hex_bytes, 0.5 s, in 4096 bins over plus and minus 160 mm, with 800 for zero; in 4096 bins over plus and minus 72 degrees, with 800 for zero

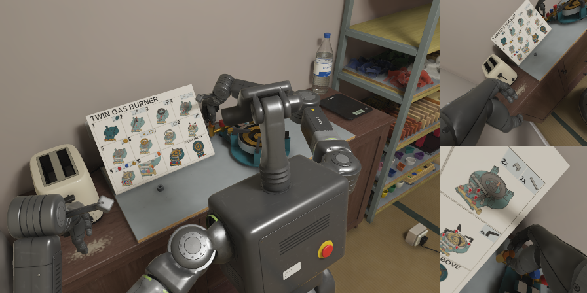R -79 736 1213, 0 100 0, -53 0 85, 13, tips 15 32 125, 24 59 125, 6 61 125, -10 42 59, -22 41 54. L -335 589 478, 0 100 0, 29 0 -96, 34, tips 15 -23 124, 23 -71 126, 6 -71 126, -10 -40 66, -22 -39 60. Base. Camera 847, -3 59 81, 100 5 0

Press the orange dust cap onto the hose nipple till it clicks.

7FB7FC7507FB80A7FFC767FD79E80B80284D80280183C808800800800800800800800800800800800800A6A800800800800800800800800800800800800800800800800800800
